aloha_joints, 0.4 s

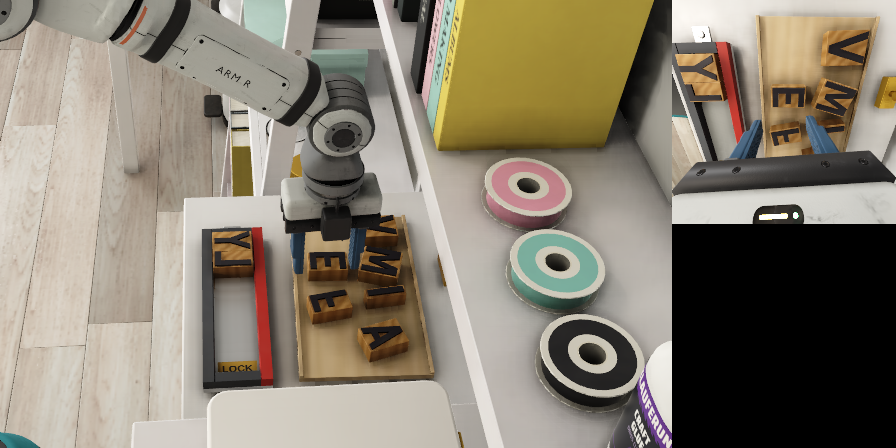R joints -9 45 79 0 56 -91, 690 103 65, 0 0 -100, 98 18 0, 59. Torso joints 380. Camera 654 -685 893, 4 72 -70, 100 0 6
[-0.162, 0.791, 1.375, 0.003, 0.975, -1.591, 0.53, 0.380]

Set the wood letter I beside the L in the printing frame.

[-0.122, 0.973, 1.038, 0.000, 1.116, -1.667, 0.53, 0.380]
